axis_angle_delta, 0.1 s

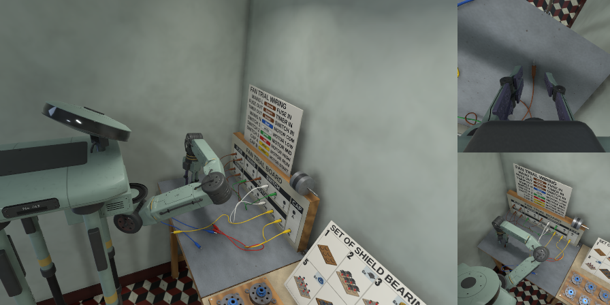R 525 202 88, -11 -5 -99, -44 90 0, 41. Base. Camera 185 -874 867, 40 79 -46, 90 -42 7

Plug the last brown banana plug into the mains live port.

position: 1.1 0.6 -1.4; rotation: -0.29 -0.20 -0.94 1.4
base: 0.0 0.0 0.0
